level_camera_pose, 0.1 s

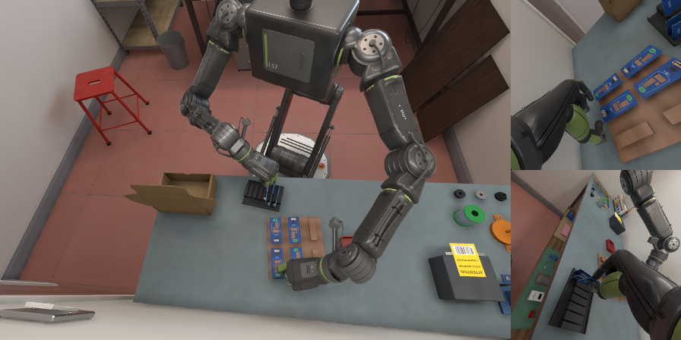R -14 731 336, 5 98 -21, 95 -11 -30, 0, tips 16 40 124, 17 51 125, 7 45 63, -10 43 56, -22 42 51. L 63 767 56, -2 100 -10, 100 2 1, 28, tips 16 -17 107, 16 -77 108, 6 -43 74, -10 -40 66, -21 -39 60. Base. Camera 813, -7 88 46, 100 8 0
R496683334505598479595489470000t500500500i500500500m500500500r500500500l500500500 L516692264498600490600502501028t500500500i500500500m500500500r500500500l500500500 B500500500

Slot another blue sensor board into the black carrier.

R497684334504597477593488465000t502508498i501491496 L516696264497599489600503501028
